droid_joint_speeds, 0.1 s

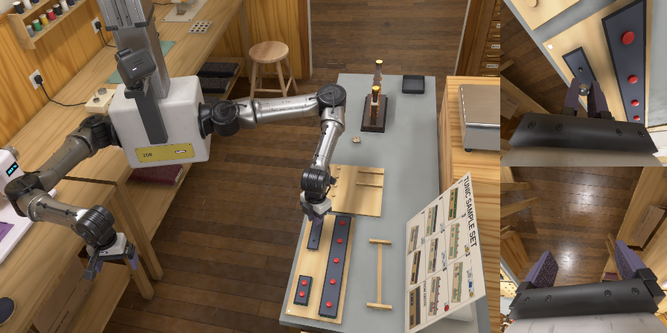R joints 98 21 -87 83 97 -97 62, 576 -71 237, 0 0 -100, 0 -100 0, 94. L joints 68 97 -83 120 85 -76 152, 329 514 73, 0 0 -100, 78 63 0, 17. Torso joints 238. Base. Camera 1348 426 1243, -74 -8 -66, 1 99 -12

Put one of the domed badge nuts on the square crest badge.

[0.00, 0.00, 0.00, 0.00, 0.00, 0.00, 0.00, 0.00, -0.06, 0.09, -0.02, 0.05, -0.02, 0.09, 0.67, 0.88, 0.000, 0.000, 0.000, 0.00]
